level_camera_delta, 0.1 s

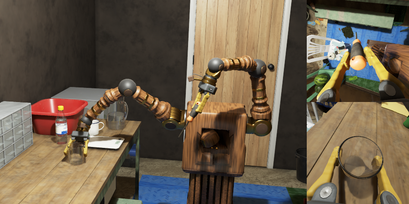R -365 703 1738, -9 53 -84, -99 0 10, 83. L 212 437 1650, -36 93 -10, -25 1 97, 33. Camera 1522, 1 24 97, 100 -3 0

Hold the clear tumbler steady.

R500501500500500500490 L500500500500500500467
